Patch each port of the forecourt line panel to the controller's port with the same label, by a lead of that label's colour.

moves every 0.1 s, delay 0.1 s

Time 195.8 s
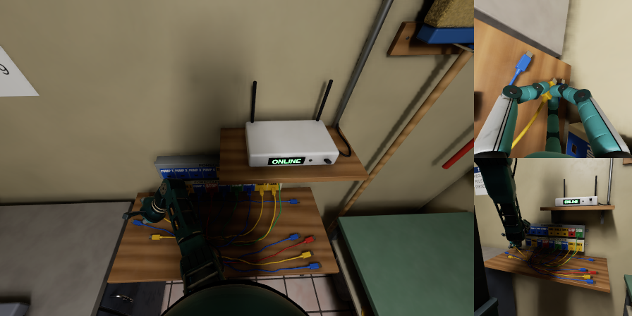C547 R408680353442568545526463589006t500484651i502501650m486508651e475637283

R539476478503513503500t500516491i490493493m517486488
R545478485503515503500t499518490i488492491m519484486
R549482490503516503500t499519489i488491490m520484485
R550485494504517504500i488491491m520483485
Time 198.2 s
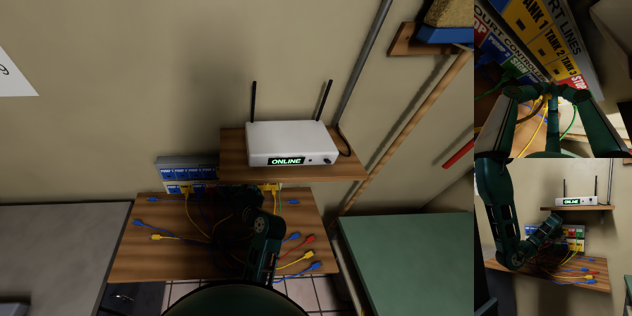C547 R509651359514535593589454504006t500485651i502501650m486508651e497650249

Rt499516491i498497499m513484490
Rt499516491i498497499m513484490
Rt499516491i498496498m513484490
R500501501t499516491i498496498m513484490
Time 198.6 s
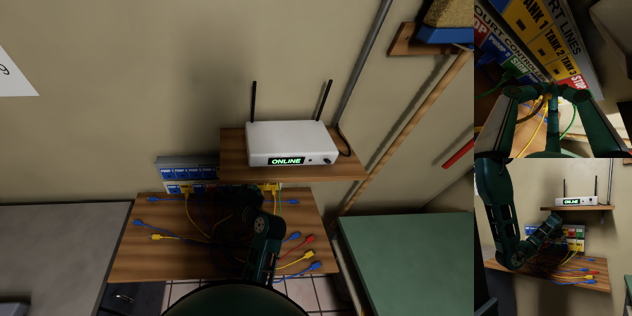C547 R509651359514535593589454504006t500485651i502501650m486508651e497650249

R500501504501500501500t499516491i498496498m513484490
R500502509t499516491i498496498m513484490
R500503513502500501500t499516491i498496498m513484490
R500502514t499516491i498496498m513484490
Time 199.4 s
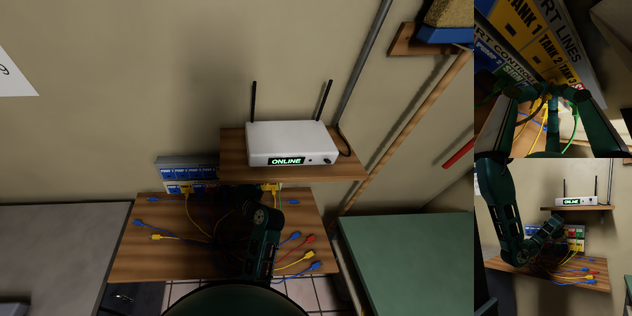C547 R509651366513533593589455503006t500485651i502501650m486508651e499649254

Rt499518490i497495498m515483488
Rt499520488i495494496m517481486
Rt499521487i493493494m519480484
Rt499521488i493493495m519480484
R501501504t499519489i494493495m519480485
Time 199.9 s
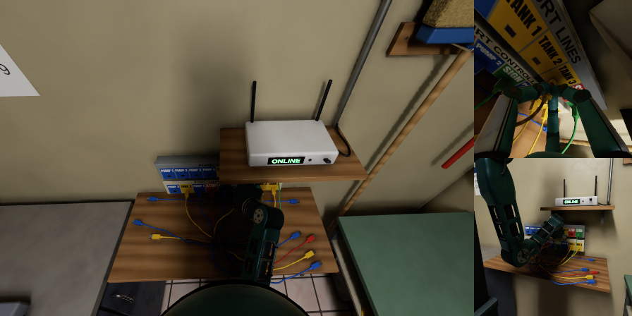C547 R509651367514533593589455503005t500485651i502501650m486508651e499649255

R501500506t499519489i494494496m518480485
R501500508t499519489i494494496m518480485
R501499510t499520489i495494496m518480485
R502499510t499520488i495494496m518480485
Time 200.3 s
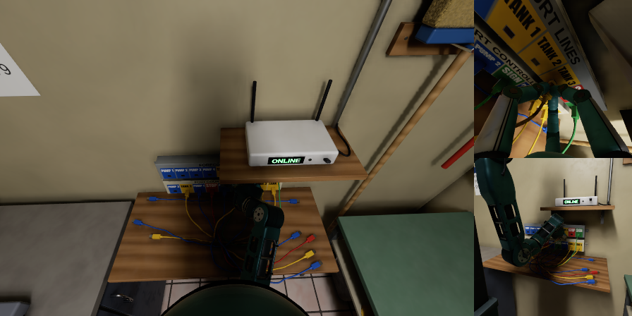C547 R509651368513533593589455503005t500485651i502501650m487508651e499649256

R502499510t499520488i495494496m518480485
R502500511t499520488i496494497m518480485
R502500510t499520488i496495497m518480485
Rt499520488i497495497m518480485
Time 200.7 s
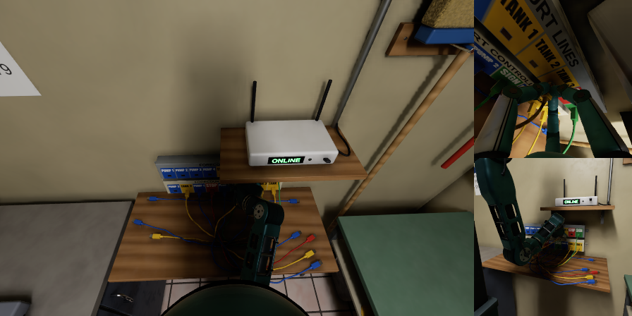C547 R509650369513534593589455504005t500485651i501501650m487508650e500649259

Rt499520488i497495497m518480485
Rt499520489i497495498m518480486
R502500506t499510495i498497499m510490494
R502500502t500500501i499500500m501500500
R502501500t500499500i501500500m499500500
R502501498501501500500t500499500i502501500m499501500
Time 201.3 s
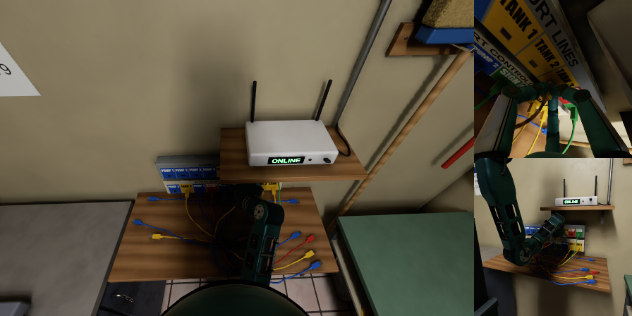C547 R509650369513534593589455504006t500484651i502501650m486508651e500649258

R502503495503500500500t500499499i503502500m499501500
R501507490507497499500t500499499i503502500m498501500
R501510485510495498500t500499499
R501511483512495498500t500499499m500500499
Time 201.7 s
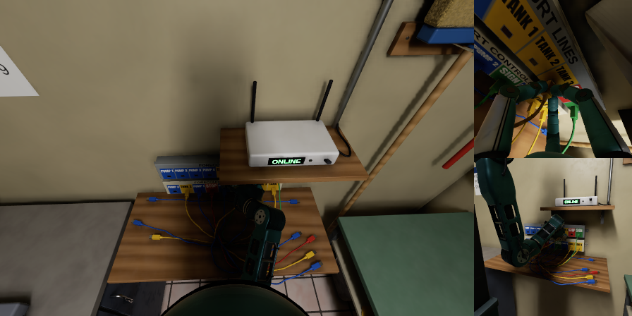C547 R510651366512529595589455503012t500481651i504502650m484509651e499649253

R501510485512496498500t500497501i503502502m501499501
R501508490512496498500i503502502
R500505495509496498500t500497502m501499502
R500503498t500498501m503498501
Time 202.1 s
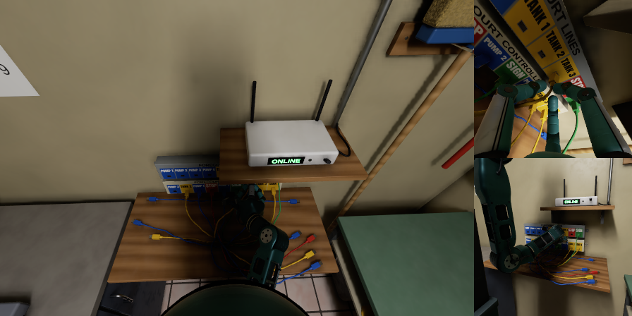C547 R510654361507513599587452501017t500478652i509505652m484509652e496650244

Rm504498500
Rm505497500
Rm505497500
hold
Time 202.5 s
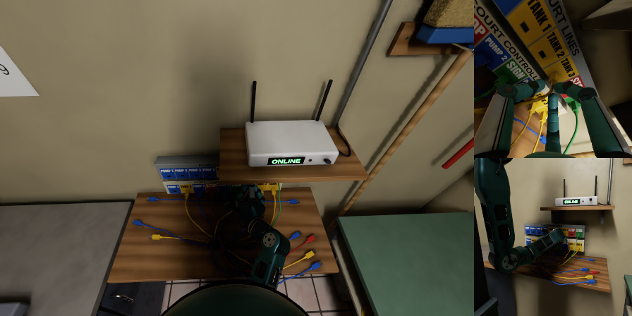C547 R510654360505509599587451500016t500476653i509505652m488507652e495650243

Rm505497500
Rm505497500
Rm505497500
Rm505497499
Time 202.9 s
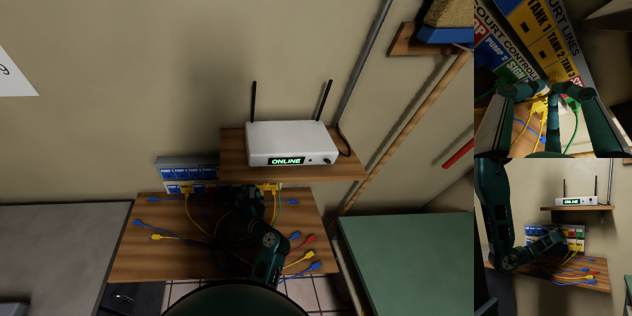C547 R510654360505509599587451500012t500476653i509505652m493504653e495650243

Rm505497499
Rt500508497i491495495m510494494
Rt500515494i482490489m518490487
Rt500520491i476486483m524486480
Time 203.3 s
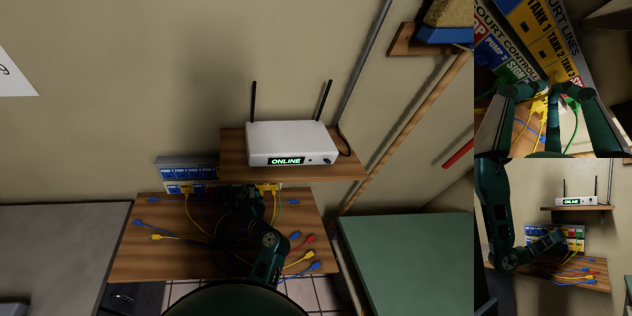C547 R510654360505509599587451500005t500481651i508505652m497502653e495650243

hold
Rt500508496i479488486m521488483
Rt500501500i486492492m515491490
Rt500499501i489493494m512493492
